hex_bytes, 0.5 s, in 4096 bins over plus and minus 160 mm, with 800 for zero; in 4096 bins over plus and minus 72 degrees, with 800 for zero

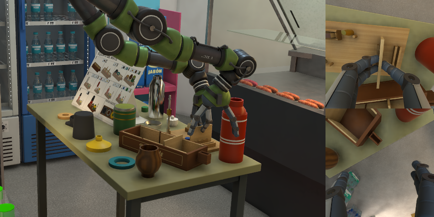R 187 506 1514, 0 100 0, 99 0 13, 126, tips 0 -75 146, 12 74 147, -12 74 147. L 175 591 1804, 0 100 0, 57 -1 -82, 0, tips 0 9 145, 12 -8 147, -12 -8 147. Base. Camera 666, 1 28 96, 100 -5 0

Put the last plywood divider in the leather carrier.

8008008008008008000008008008008008008008008008007E67F66938017FD7F3FFF8007EE8018008167F98008177F8800800800
